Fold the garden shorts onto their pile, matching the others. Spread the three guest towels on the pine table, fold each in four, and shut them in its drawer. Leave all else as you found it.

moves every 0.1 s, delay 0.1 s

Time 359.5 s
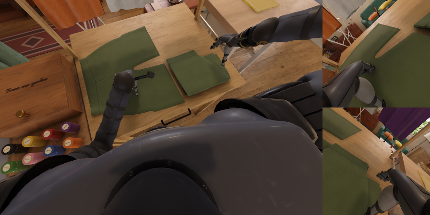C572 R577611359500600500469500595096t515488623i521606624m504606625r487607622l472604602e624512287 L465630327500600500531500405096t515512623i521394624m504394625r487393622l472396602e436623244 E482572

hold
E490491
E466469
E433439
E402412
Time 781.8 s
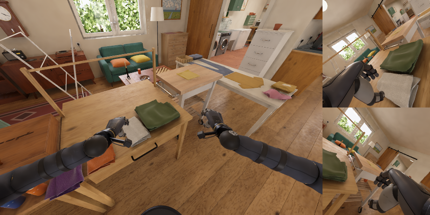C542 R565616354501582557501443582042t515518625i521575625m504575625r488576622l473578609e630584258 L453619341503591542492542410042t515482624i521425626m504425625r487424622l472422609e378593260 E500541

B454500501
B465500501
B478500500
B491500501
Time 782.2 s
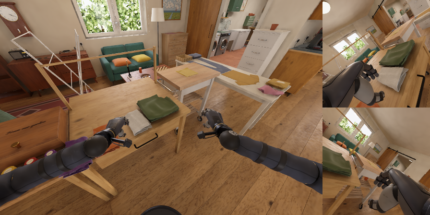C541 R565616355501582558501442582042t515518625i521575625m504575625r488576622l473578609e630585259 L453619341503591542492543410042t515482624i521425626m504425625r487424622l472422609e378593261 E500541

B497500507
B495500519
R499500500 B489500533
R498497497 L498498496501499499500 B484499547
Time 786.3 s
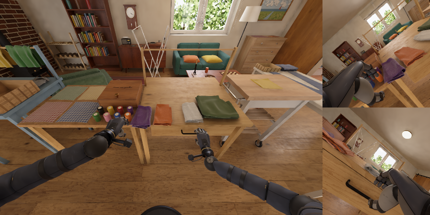C542 R565664358501571571500429571042t515518625i521575625m504575625r488576622l473578609e612611254 L453619341504591542493543410042t515482624i521425626m504425625r487424622l472422609e378593259 E500541

hold
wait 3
R501499500
hold
hold
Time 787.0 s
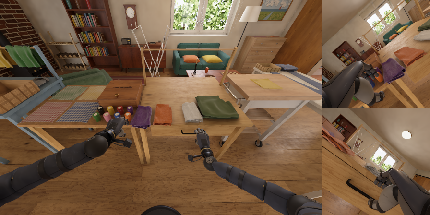C542 R565665358501571571500429571042t515518625i521575625m504575625r488576622l473578609e613611254 L453619341504591542493543410042t515482624i521425626m504425625r487424622l472422609e378593259 E500541

hold
R500503504t500502500i500499500m500499500r500495500l500495500
R499507508501500500500t501511498i500495499m500497499
R499511511t500504500i500497500m500497500r500497500
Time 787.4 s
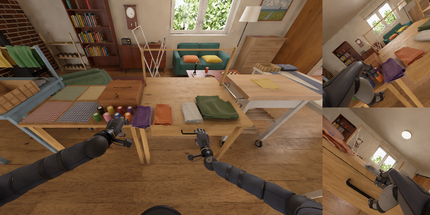C542 R565666360501570571500429570038t515521624i521574625m504574625r488572622l473574609e611612255 L453619341504590542493543410042t515482624i521425626m504425625r487424622l472422609e378593259 E500541

R499514513502500500500t500509498i500495499m500497499r500499500
R499513514t501519495i500490498m500494499
R499512513502500501500t500502500i500499500m500499500e488504512
R499511511t501508499i500495500m500497500
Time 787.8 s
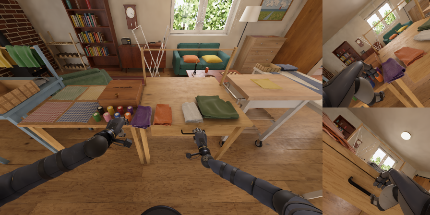C542 R564672366500568573501427568017t516536621i521565624m504569624r488571622l473573609e605615260 L453619341504591542493543410042t515482624i521425626m504425625r487424622l472422609e378593259 E500541

R500510510t499487503i501505502m500501501
R500510510
R500509509501500499500t499490502
R499507508
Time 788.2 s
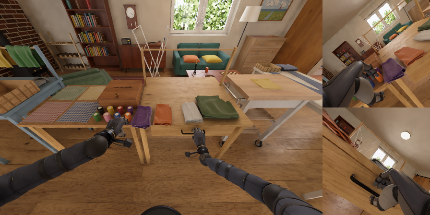C542 R564676371501567574500426567031t515524624i521570626m504570625r488571622l473573609e600617263 L453619341504591542493543410042t515482624i521425626m504425625r487424622l472422609e378593259 E500541

R500507508
R501505506
R500503504
hold
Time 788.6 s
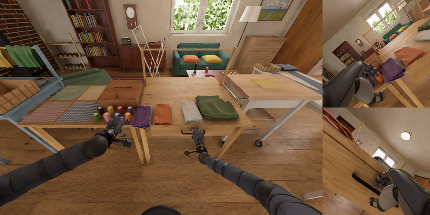C542 R564678373501567574500426567032t515523625i521570626m504570625r488571622l473573609e597618266 L453619341504591542493543410042t515482624i521425626m504425625r487424622l472422609e378593259 E500541

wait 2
Rt500507500i500494500m500495500r500495500l500495500
hold
Ri500493500m500495500r500495500l500495500
Rt500505500i500493500m500495500r500495500l500495500
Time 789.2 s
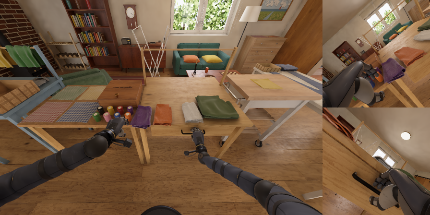C542 R564678374501567574500426567022t515529625i521565626m504566625r488567622l473569609e597618266 L453619341504591542493543410042t515482624i521425626m504425625r487424622l472422609e378593259 E500541

Rt500505500i500493500m500495500r500495500l500495500
Rt500505500i500493500m500495500r500495500l500495500
Rt500505500i500493500m500495500r500495500l500496500
Rt500505500i500493500m500495500r500495500l500496500
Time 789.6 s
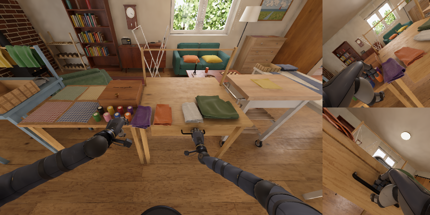C542 R564678373501567574500426567010t515534625i522557626m504560625r488561622l473563609e597618266 L453619341504591542493543410042t515482624i521425626m504425625r487424622l472422609e378593259 E500541

Rt500505500i499494499m500495500r500495500l500496500
Rt500505500i499497499m500495500r500495500l500496500
Rt500501500m500495500r500495500l500496500
Rt501509497i500492498m500498499r500498499l500491500
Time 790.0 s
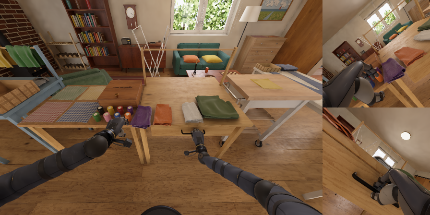C542 R564678374501567574500426567002t515537625i521554626m504554626r487556622l473558609e597618266 L453619341504591542493543410042t515482624i521425626m504425625r487424622l472422609e378593259 E500541

Rt502523490i499485494m500496497r500496498l500491500
Rt504534483i498478491m501494496r501494498
Rt505537480i497477489m501493496r501495498l501497499
R501500498r501495498l502496499
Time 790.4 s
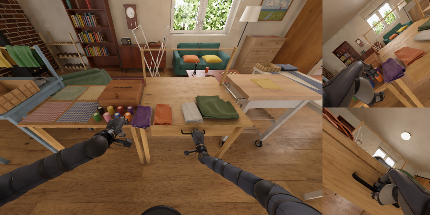C542 R564678374501567574500426567000t515539624i521552626m504552624r487554622l472553610e597618266 L453619341504591542493542410042t515482624i521425626m504425625r487424622l472422609e378593259 E500541

R500500497t505536481
R500500495
R500500493
R500500491500500502500
R500499489
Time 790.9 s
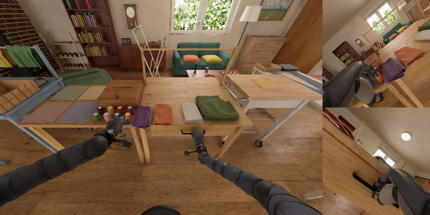C542 R564678373502567574499426567000t515539624i522552626m505552624r488555622l472553610e597618265 L453619340504591542493542410042t515482624i521425626m504425625r487424622l472422609e378593259 E500541

R500499488
R500500489
Rt504535481m500494497r501494497l502494498
hold
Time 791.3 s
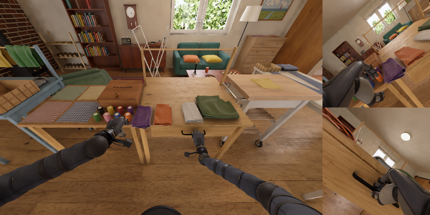C542 R564678371502567574499426567000t515539624i522552626m505552624r488555622l472553610e598618264 L453619340504591542493542410042t515482624i521425626m504425625r487424622l472422609e378593259 E500541

hold
R500499490
R500499486
R500500481
R500500478
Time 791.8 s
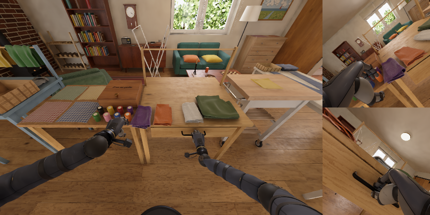C542 R564678369502567574499426567000t515539624i522553626m504552625r488555622l472553610e600618261 L453619340504591542493542410042t515482624i521425626m504425625r487424622l472422609e378593259 E500541

R500499476
R500499476
R500500477
R500500477
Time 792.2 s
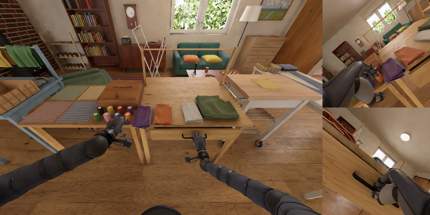C542 R564678361502567574499426567000t515539624i522553626m504552625r488555622l472553610e603618257 L453619340504591542493542410042t515482624i521425626m504425625r487424622l472422609e378593259 E500541

R500499476t504534482m500495497l503494497
R500499476
R500500476
R500499476
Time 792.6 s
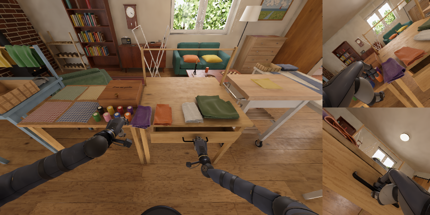C542 R564678354502567574499426567000t515539624i522553626m504552625r488555622l473553610e606617252 L453619340504591542493542410042t515482624i521425626m504425625r487424622l472422609e378593259 E500541

R500499476l502495498
R500499476
R500499477e508496491
R500499476
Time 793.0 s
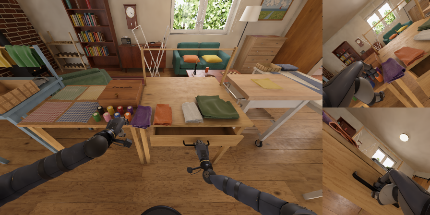C542 R564678347501567574499426567000t515539624i522553626m504552625r488555622l473553610e609616248 L453619340504591542493542410042t515482624i521425626m504424625r487424622l472422609e378593259 E500541

R500499476
R500499476
R500499476t503534482m500496498
R500499476
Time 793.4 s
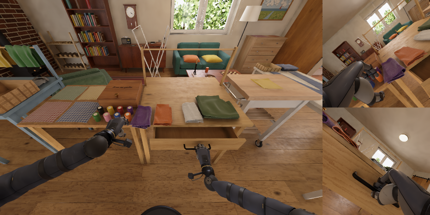C542 R564679340501567574499426567000t515539624i522553626m504552625r488555622l473553610e611615244 L453619340504591542493542410042t515482624i521425626m504425625r487424622l472422609e378593259 E500541

R500499476
R500499476
R500499476
R500499476
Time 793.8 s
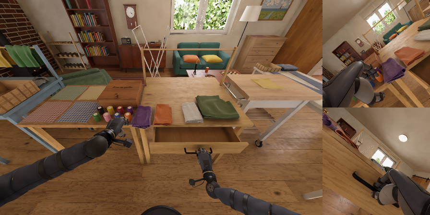C542 R564679332501567574500426567000t515539624i522553626m504552625r488555622l473553610e613614240 L453619340504591542493542410042t515482624i521425626m504425625r487424622l472422609e378593259 E500541

R500499479
R500499483
hold
hold
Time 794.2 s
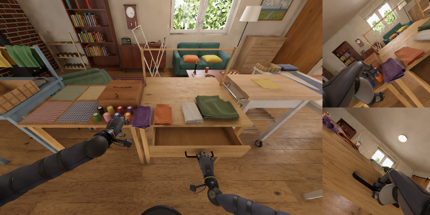C542 R564679327501567574500426567000t515539624i522553626m504552625r488555622l473553610e614614238 L453619340504591542493542410042t515482624i521425626m504425625r487424622l472422609e378593259 E500541

R500499493
hold
R500499492
R500499489
R500499485
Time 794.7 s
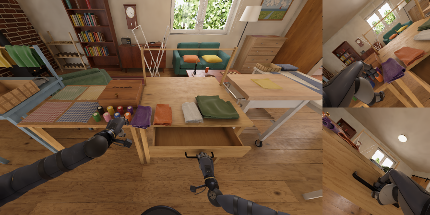C542 R564679326501567574500426567000t515540624i522553626m504552625r488555622l473553610e614614238 L453619340504591542493542410042t515482624i521425626m504425625r487424622l472422609e378593259 E500541

R500499483
R500499483
R500499483
R500499484
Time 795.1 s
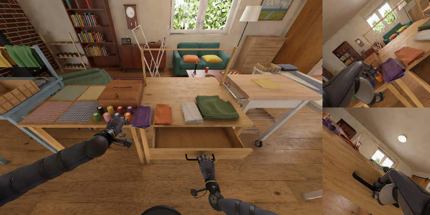C542 R564679322501567574499426567000t515540624i522553626m504552625r488555622l473553610e615613236 L453619340504591542493542410042t515482624i521425626m504425625r487424622l472422609e378593259 E500541

R500499487
hold
Rt503533483m501497499l503495498
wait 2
R500499490
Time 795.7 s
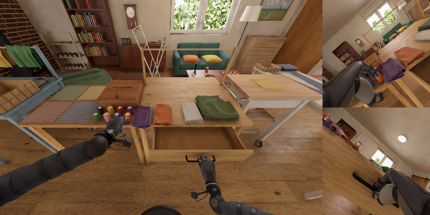C542 R564679321501567574500426567000t515539624i522553626m504552625r488555622l473553610e615613235 L453619340504591542493542410042t515482624i521425626m504425625r487424622l472422609e378593259 E500541

R500499486
R499499483
R499499482
R500499482
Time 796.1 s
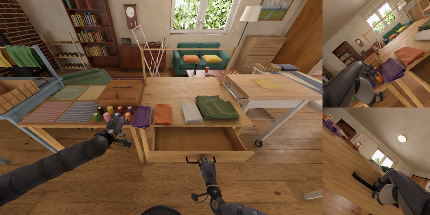C542 R564679318501567574500426567000t515540624i522553626m504552625r488555622l473553610e616613233 L453619340504591542493542410042t515482624i521425626m504425625r487424622l472422609e378593259 E500541

R500499484
R499499487
hold
hold
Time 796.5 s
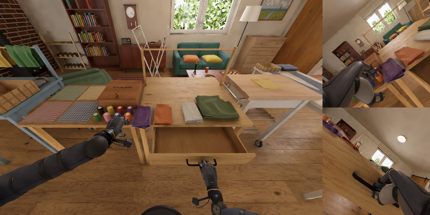C542 R564679315501567574500426567000t515540624i522553626m504552625r488555622l473553610e616612232 L453619340504591542493542410042t515482624i521425626m504425625r487424622l472422609e378593259 E500541

hold
R500499489
R500499485e503497498
R499499483
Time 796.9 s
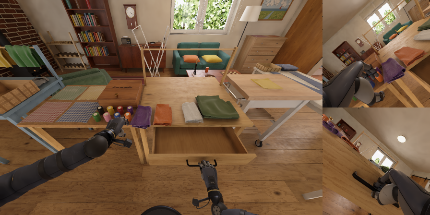C542 R564679313501567574500426567000t515540624i522553626m504552625r488555622l473553610e616612232 L453619340504591542493542410042t515482624i521425626m504425625r487424622l472422609e378593259 E500541

R499499483
R499500483
R499499483
hold
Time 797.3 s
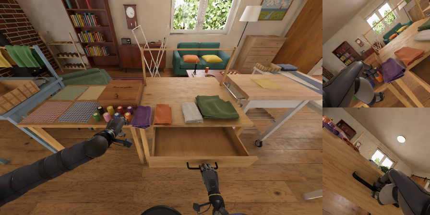C542 R564679309501567574500426567000t515540624i522553626m504552625r488555622l473553610e617611230 L453619340504591542493542410042t515482624i521425626m504425625r487424622l472422609e378593259 E500541

hold
hold
R499499489
R499499485
R499500482r501493496l501495498
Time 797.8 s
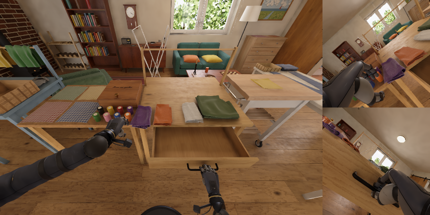C542 R564679307501567574500426567000t515540624i522553626m504552625r488555622l473553610e617611229 L453620340504591542493542410042t515482624i521425626m504425625r487424622l472422609e378593259 E500541

R500500482
R500499482
R499499483
hold
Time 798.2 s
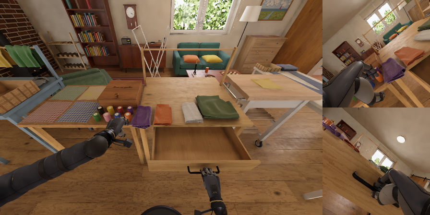C542 R564679303501567574500426567000t515540624i522553626m504552625r488555621l473554609e618610227 L453619340504591542493542410042t515482624i521425626m504425625r487424622l472422609e378593259 E500541

Rt503532484m500498499r500494497l502494498
hold
hold
R500500489
R500500484
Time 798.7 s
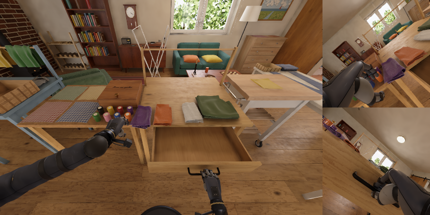C542 R564679302501567574500426567000t515540624i522553626m504552625r487555621l472554609e618610227 L453619340504591542493542410042t515482624i521425626m504425625r487424622l472422609e378593259 E500541

R500499482
R499499482
R499500483
R499500484
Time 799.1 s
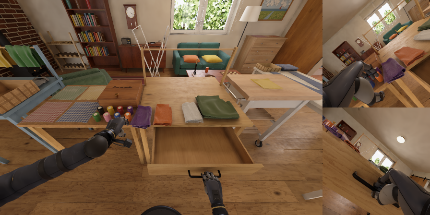C542 R564679298501567574500426567000t515540624i522553626m504552625r487555621l472554610e618610225 L453619340504591542493542410042t515482624i521425626m504425625r487424622l472422609e378593259 E500541

R499499487l503493497
hold
hold
hold
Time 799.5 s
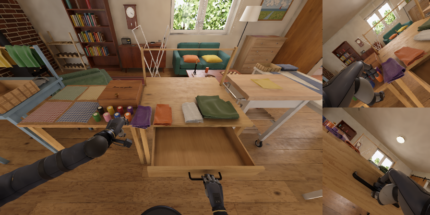C542 R564679296501567574499426567000t515539624i522552626m504552625r487555621l472553609e618610225 L453619340504591542493542410042t515482624i521425626m504425625r487424622l472422609e378593259 E500541

R499500489
R499500484
R499500482
R499500480t505535481m500492495r501496498l500497499
R499499477
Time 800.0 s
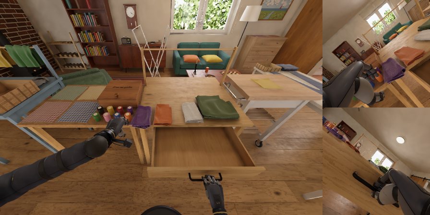C542 R564679294501566575499425566000t515540624i522554627m504553626r487556622l473554610e618609223 L453620340504591542493542410042t515482624i521425626m504425625r487424622l472422609e378593258 E500541

R499499474
R499499474
L501497495
R499498476
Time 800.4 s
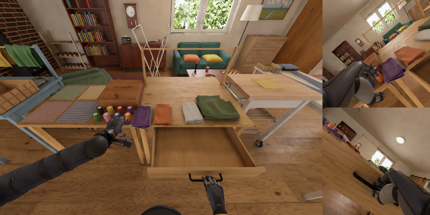C542 R564679292501566575500425566000t516543623i522558628m503556626r487559623l472557610e618609222 L453620340504591542493542409042t515482624i521425626m504425625r487424622l472422609e378593257 E500541

hold
hold
R499498478
R499498481
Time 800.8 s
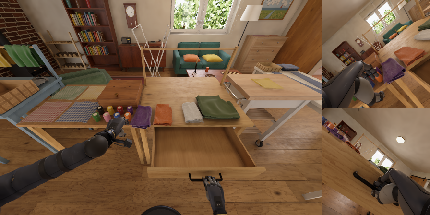C542 R564679292501567575499425567000t516543623i522558628m503556627r487560623l472557610e618609222 L453620340504591542493542410042t515482624i521425626m504425625r487424622l472422609e378593257 E500541

R499498485 L499497495
R499498490
R499498494 L500498496
R500498497
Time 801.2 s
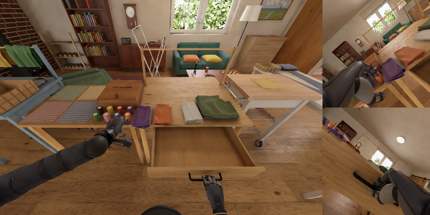C542 R564679294501567574499426567000t516542624i522557627m503555626r487559622l472556610e618609224 L453620340504591542493542410042t515482624i521425626m504425625r487424622l472422609e378593258 E500541

R500498499
R499498501
R499499501i497476489m501493495r500495498l501496499 L500499499
hold
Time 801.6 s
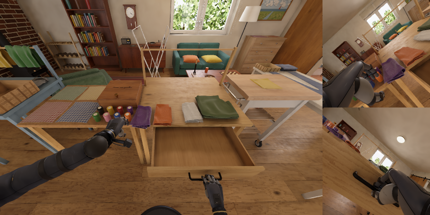C542 R564679296501567574499426567000t515541624i522554627m503552625r488556622l472555610e618610225 L453619341504591542493543410042t515482624i521425626m504425625r487424622l472422609e378593259 E500541

L499500500
Ri498478490m501494497l501497499
R500499500
hold
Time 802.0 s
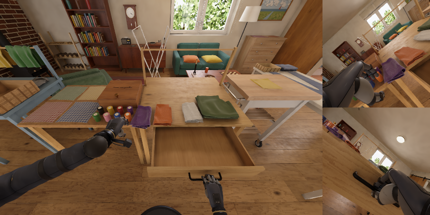C542 R564679296502567574500426567000t515541624i521553626m503552624r487556622l472554609e618610225 L452619341504591542493543410042t515482624i521425626m504425625r487424622l472422609e378593259 E500541

R500499500t502519493i500489496m501497499r500498499l501499500 L501500500
Rt501500500i501500500m500500499r501500500l500500501
Rt500499500i500501500m500502500r500502500l500502500
Rt500498500i499503500m499503500r500503500l500502500
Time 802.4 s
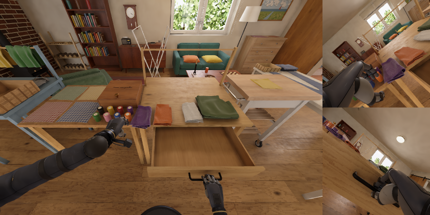C542 R564679296501567574500426567001t515538625i521555627m504554625r487557622l472555610e618610225 L453619341504591542493543410042t515482624i521425626m504425625r487424622l472422609e378594259 E500541

Rt500498499i500505500m499504499r500504500l499505500
Rt500493500i500510500m500508500r500508500l500508500
Rt500483499i500518500m500513500r500512500l500515499
Rt500487500i500512499m501512501l501513499
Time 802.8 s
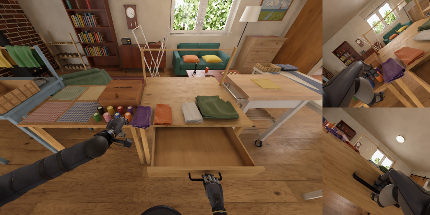C542 R564679296501567574501426567018t515531624i521564627m503562624r487565622l472564610e618610225 L453619341504591542493543410042t515482624i521425626m504425625r487424622l472422609e378594259 E500541

Rt500493500i500506499m501508501
hold
hold
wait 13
R500499498
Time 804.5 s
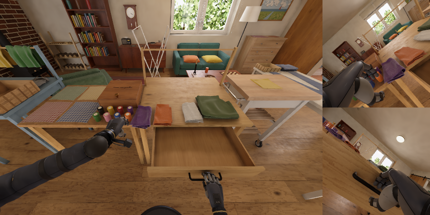C542 R564679296501567574501426567032t515523624i521571626m504570625r487571622l472573609e618610225 L453619341504591542493543410042t515482624i521425626m504425625r487424622l472422609e378594259 E500541

R500499494
R500497490
R500493487
R500489488
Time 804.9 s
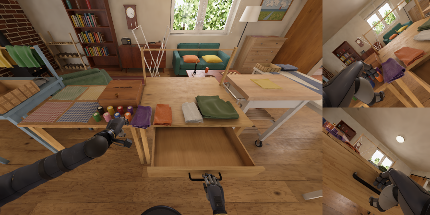C542 R563677292501567574501426567032t515523624i521571626m504570625r487571622l472573609e619608223 L453619341504591542493543410042t515482624i521425626m504425625r487424622l472422609e378594259 E500541

R500487491
R500483494e509490502
R500477498499500500500
R500471502497500500500
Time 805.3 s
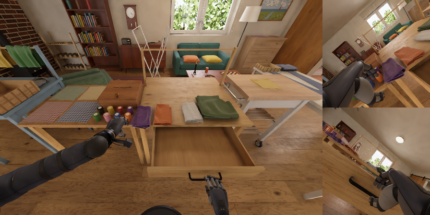C542 R564669289501568574501426568032t515523624i521571626m504570625r487571622l472573609e623603223 L453619341504591542493543410042t515482624i521425626m504425625r487424622l472422609e378594259 E500541

R500465504497500500500
R500463505497500500500
R500466506497500500500
R500471510496500500500
